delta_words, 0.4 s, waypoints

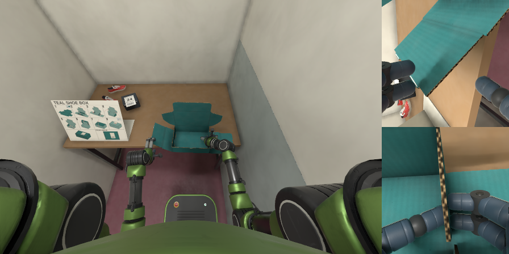R 128 829 453, 0 73 69, 100 0 0, 0, tips 0 -6 127, 12 9 131, -12 10 132. L -235 755 351, 3 54 84, 1 84 -54, 60, tips 0 39 137, 12 -38 139, -12 -38 139. Base. Head 0 57. Camera 857, 0 84 54, 100 0 0

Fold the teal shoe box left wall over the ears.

R down 6 near 2 tipaway 0t500507496i500492495m500496499 L right 20 up 17 away 65 tipnear 1 ccw 1 tipright 1 open 1t500500500i500500500m500500500 B500500500
